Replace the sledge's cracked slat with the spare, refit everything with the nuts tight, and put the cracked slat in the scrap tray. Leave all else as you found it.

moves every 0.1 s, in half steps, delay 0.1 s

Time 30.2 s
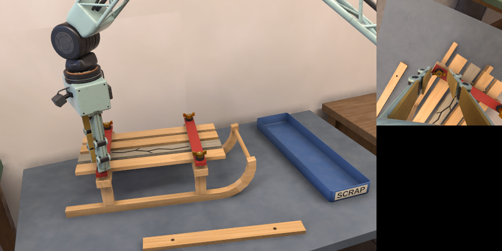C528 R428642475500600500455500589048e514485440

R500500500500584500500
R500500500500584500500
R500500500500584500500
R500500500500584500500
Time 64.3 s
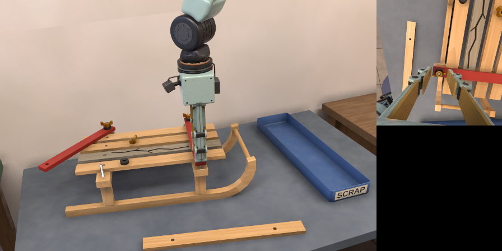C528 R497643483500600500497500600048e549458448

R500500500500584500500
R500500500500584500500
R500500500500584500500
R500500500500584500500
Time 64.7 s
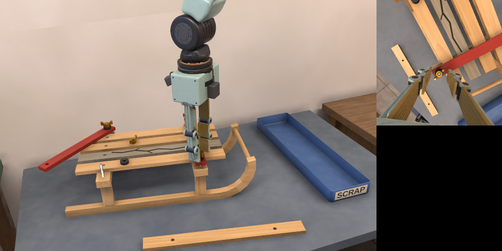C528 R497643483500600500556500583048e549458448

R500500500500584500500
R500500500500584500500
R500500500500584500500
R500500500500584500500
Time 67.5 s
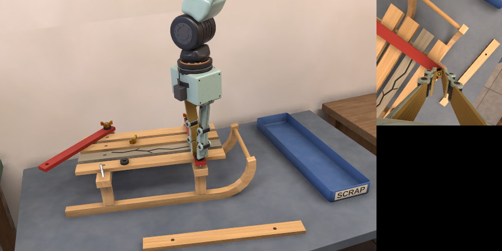C528 R497643483500600500564500423017e549458448

R500498500500414500500
R500498500500414500500
R500498500500416500500
R500498500500416500500
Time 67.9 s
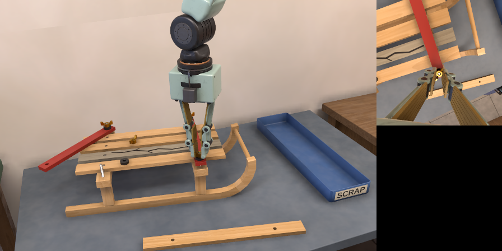C528 R497643483500600500597500475017e549458448

R500498500500414500500
R500498500500414500500
R498498501500414500500
R498498501500414500500
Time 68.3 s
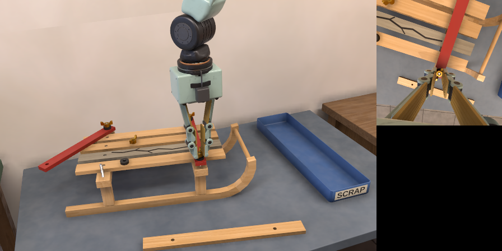C528 R497643483500600500593500536017e549458448

R498498501500414500500
R498498501500416500500
R498498501500416500500
R498498501500414500500
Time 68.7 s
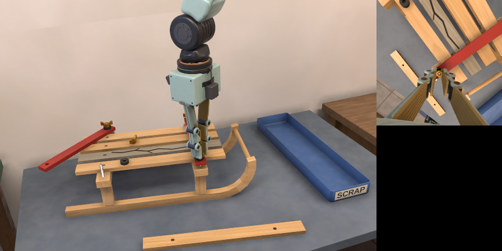C528 R497643483501600500555500584017e549458448

R498498501500414500500
R498498501500414500500
R498498501499414503500
R498498501499414503500
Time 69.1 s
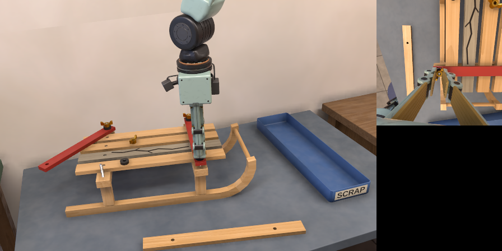C528 R497643483501600500495500600017e549458448

R500498500500414500500
R500498500500414500500
R500498500500416500500
R500498500501416502500
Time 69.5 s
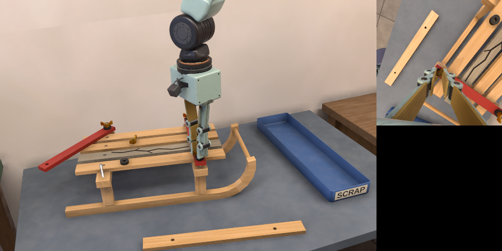C528 R497643483501600499438501578017e549458448

R500498500500414500500
R500498500500414500500
R500498500500414500500
R500498500500414500500
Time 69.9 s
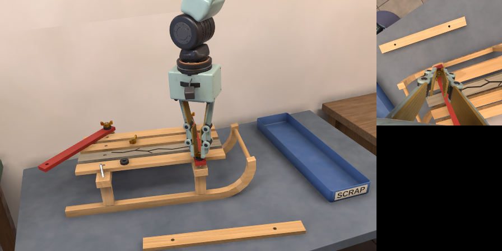C528 R497642483501600500404501527017e549458448

R500498500500414500500
R500498500500414500500
R500498500500416500500
R500498500500416500500
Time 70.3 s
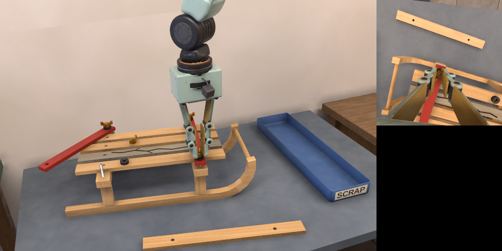C528 R497642483500600500406500465017e549458448

R500498500500420500500
R500498500500448500500
hold
hold
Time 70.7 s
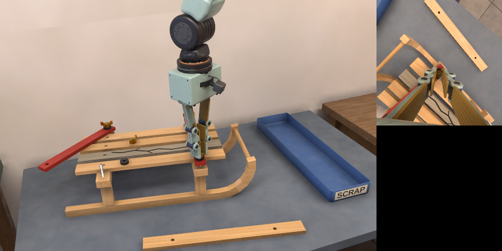C528 R497642483500600500431500427017e549458448

hold
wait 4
R500496500500504500531
R500496500500512500500
R500498500500540500500
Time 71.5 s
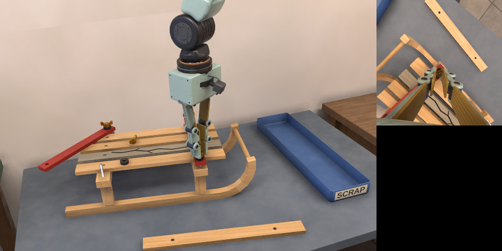C528 R497642483501600500430500428017e549458448

R500498500500568500500
R500500500500582500500
R500500500500584500500
R500500500500584500500
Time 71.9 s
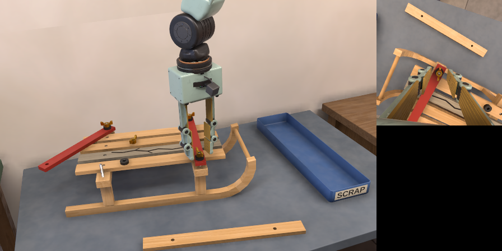C528 R497642483501600500407500462048e550458448

R500500500500586500500
R500500500500586500500
R500500500500584500500
R500502500500584500500
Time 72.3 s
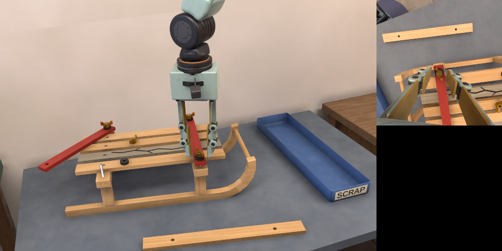C528 R497642483500600500403500524048e550458448

R500500500500584500500
R500500500502584499500
R500500500502584499500
R500500500500584500500
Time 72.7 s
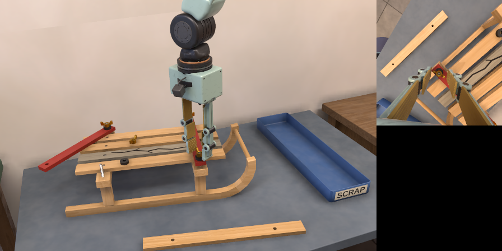C528 R497642483500600500434500575048e550458448

R501500502500584500500
R500500500500584500500
R499500498500584500500
R500500500500584500500
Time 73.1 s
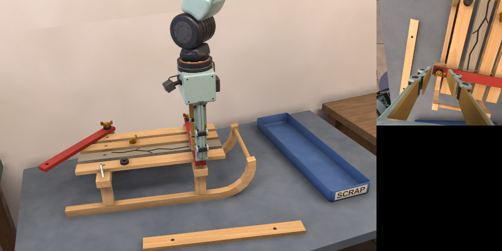C528 R497642483500600500490500600048e550458448

R500500500500584500500
R500500500500584500500
R500500500500584500500
R500500500500584500500
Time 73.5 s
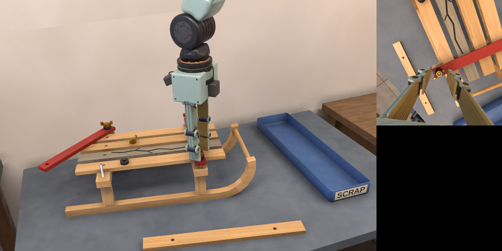C528 R497642483500600500549500587048e550458448

R500500500500584500500
R500500500500584500500
R500500500500584500500
R500500500500584500500
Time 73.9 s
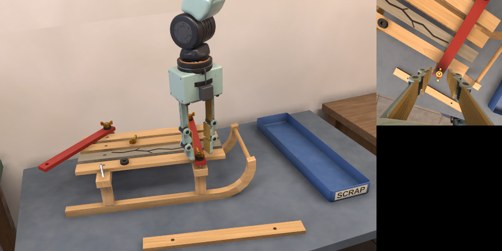C528 R497642483500600500591500542048e550458448

R500500500500584500500
R500500500500584500500
R500500500500584500500
R500500500500584500500
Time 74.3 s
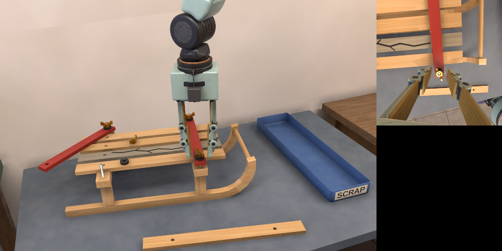C528 R497642483500600500598500482048e550458448

R500500500500584500500
R500500500500584500500
R500500500500584500500
R500500500500584500500
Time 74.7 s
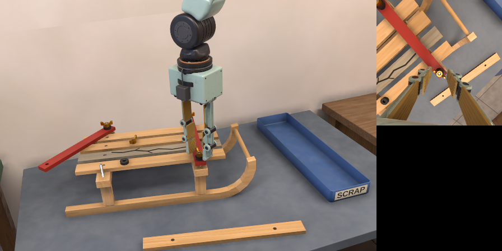C528 R497642483500600500570500428048e550458448

R500500500500584500500
R500500500500584500500
R500500500500584500500
R500500500500584500500
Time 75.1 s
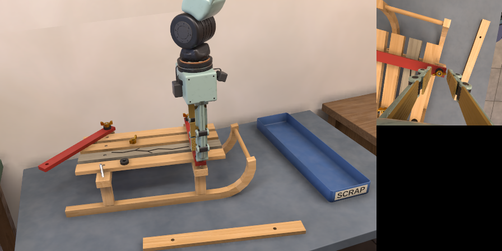C528 R497642483500600500516500401048e550458448

R500500500500578500468
R500500500500552500500
hold
R500500500500474500500
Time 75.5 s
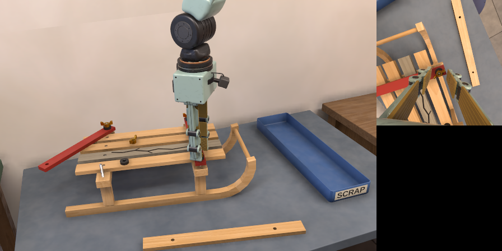C528 R497642483500600500464500407041e550458448

R500500500500434500500
R502498499500416500500
R502498499500412500497
R500500500500414500500
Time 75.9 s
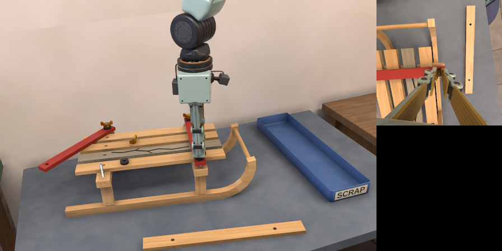C528 R497642483500600500499500400017e550458448

R500500500500414500496
R500500500500414500508
R501500502500414500500
R501498502500414500500
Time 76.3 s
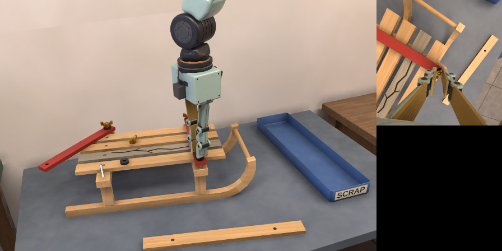C528 R497642483500600500558500418016e550458448

R501498502500416500500
R500498500502416499500
R500498500502414499500
R500498500500414500500
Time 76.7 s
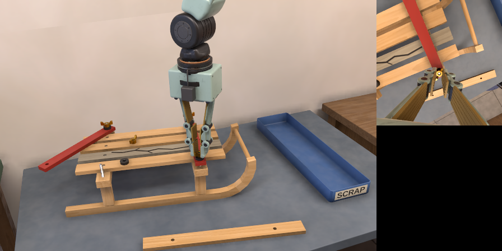C528 R497642483500600500595500467017e550458448

R501498502498414501500
R501498502500416500500
R501498502502416499500
R500500500502414499500
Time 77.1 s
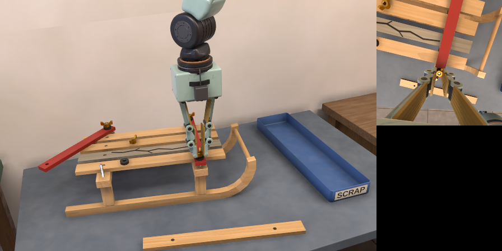C528 R497642483500600499596500529017e550458448

R500500500500414500500
R500500500498414501500
R500498500500416500500
R500498500500414500500
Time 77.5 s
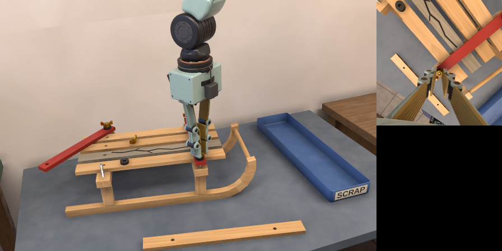C528 R497642483500600500561500579017e550458448

R500498500500414500500
R500500500500414500500
R500498500500416500500
R500498500500416500500
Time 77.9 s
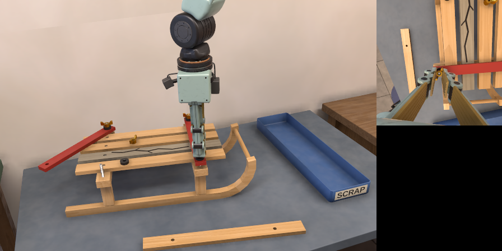C528 R497642483500600499503501600017e550458448

R500498500500414500500
R500498500500414500500
R500498500500414500500
R500498500500414500500
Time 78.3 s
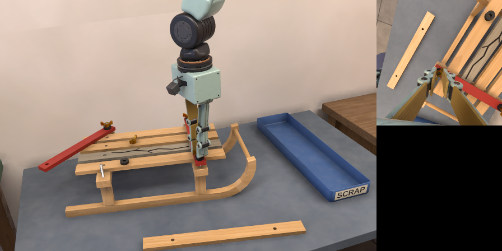C528 R497642483500600500444500583017e550458448

R500498500500416500500
R500498500500416500500
R500498500500414500500
R500498500498414501500
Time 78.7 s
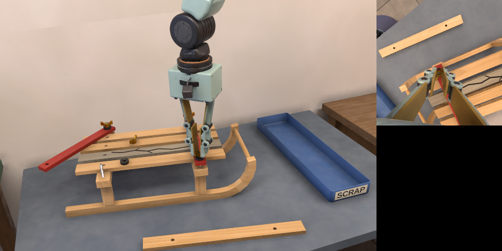C528 R497642483501600500406500535017e550458447

R500498500498414501500
R500498500500416500500
R500500500502416499500
R500498500500414500500
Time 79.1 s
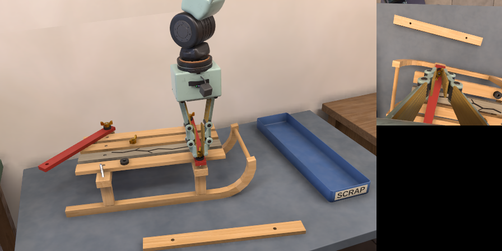C528 R497642483500600499404500473017e550458448

R500498500498420501500
R500500500498450501500
R500500500501480502500
hold
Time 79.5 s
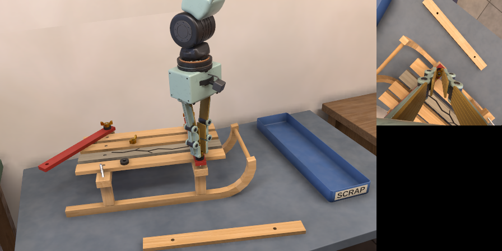C528 R497642483500600499430500429017e550458448

R500500500500500500500
hold
hold
hold
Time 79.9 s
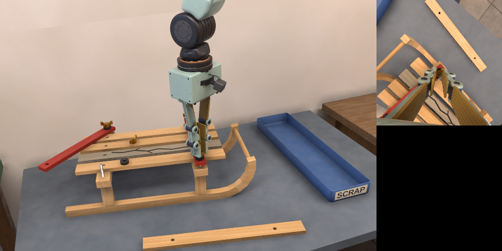C528 R497642483500600500431500427017e550458448

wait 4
R500502500500504500531
R500502500500514500500
R500502500500540500500
R500502500500568500500
R500500500500582500500
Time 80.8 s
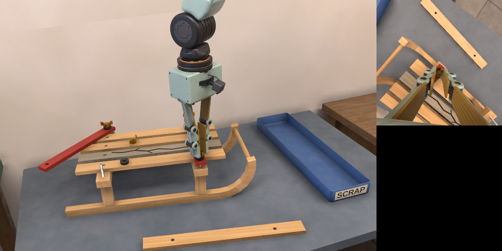C528 R497642483500600500422500437026e550458448

R500500500500584500500
R500500500500584500500
R500500500500584500500
R500500500502584499500
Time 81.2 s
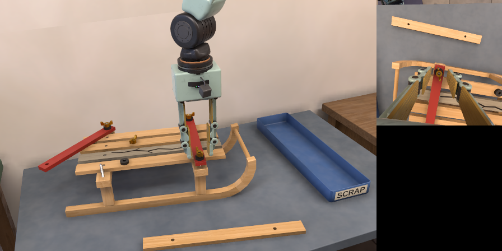C528 R497642483500600500400500492048e550458448

R500500500501584497500
R500500500499584498500
R500500500500584500500
R500500500500586500500
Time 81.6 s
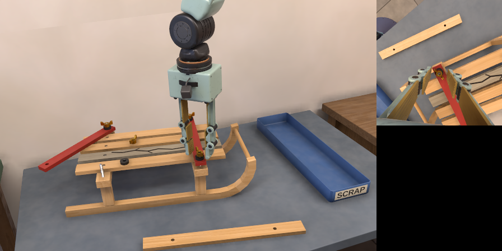C528 R497642483501600500414501551048e550458448

R499500498500584500500
R500500500500584500500
R500500500500584500500
R500500500500584500500
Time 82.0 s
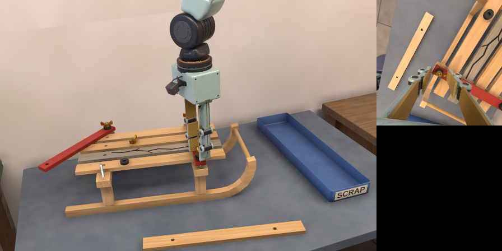C528 R497642483500600500460501592048e550458448

R500502500500584500500
R500500500502584499500
R500500500502584499500
R500500500500584500500
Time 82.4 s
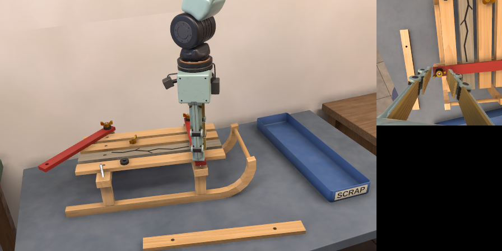C528 R497642483500600500520500598048e550458448

R500500500500584500500
R500500500500586500500
R500500500500584500500
R500500500500584500500
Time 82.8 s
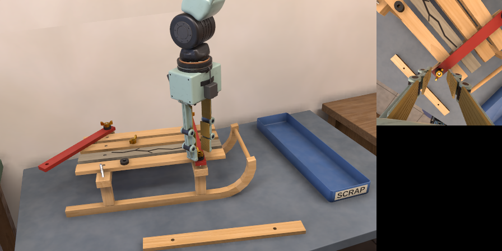C528 R497642483500600500573500568048e550458448

R500502500500584500500
R500500500500584500500
R500500500500584500500
R500500500500584500500
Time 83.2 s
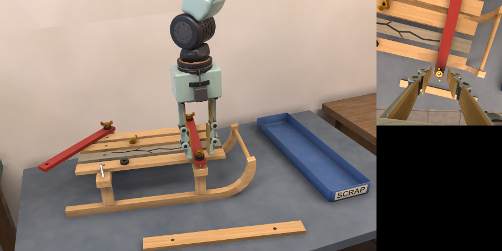C528 R497642483500600500599500513048e550458448

R500500500500584500500
R500500500500584500500
R500500500500584500500
R500500500500584500500
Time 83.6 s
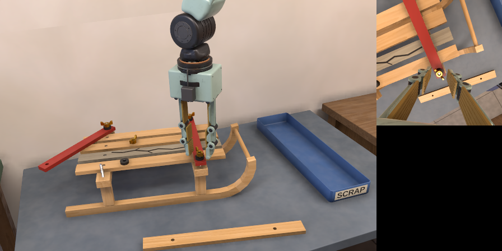C528 R497642483500600500588500453048e550458448

R500500500500584500500
R500500500500584500500
R500502500500584500500
R500502500500584500500
